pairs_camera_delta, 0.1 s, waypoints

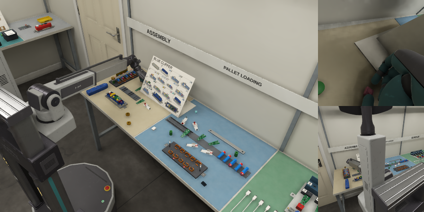R -110 -184 2139, 1 76 65, 88 30 -37, 6, tips 17 30 104, 18 65 105, 6 36 87, -8 32 78, -18 32 70. Base. Camera 2065, -1 -76 -65

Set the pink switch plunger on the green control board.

position x=+1 y=+4 z=+2 grip=-3 thumb thumb_x=+0 thumb_y=+2 thumb_z=+0 index index_x=+0 index_y=-2 index_z=+0 middle middle_x=+0 middle_y=+0 middle_z=+0 ring ring_x=+0 ring_y=+0 ring_z=+0 little little_x=+0 little_y=+0 little_z=+1 | base forward=+0 left=+0 turn_left=+0.0
